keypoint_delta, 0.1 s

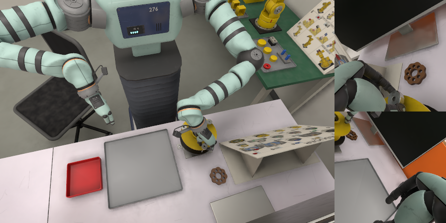R -208 587 313, 0 100 0, 55 0 -83, 20, tips 13 17 104, 13 62 106, 6 37 62. L 151 695 247, 0 100 0, -85 0 53, 9, tips 13 -25 104, 13 -57 105, 5 -36 61. Base. Camera 832, 0 86 50, 100 -1 0

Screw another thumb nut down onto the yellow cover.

R501500501497499503502499495t500500500i500500500m500500500 L502499501513501502486501499t500489497i502513497m500500497
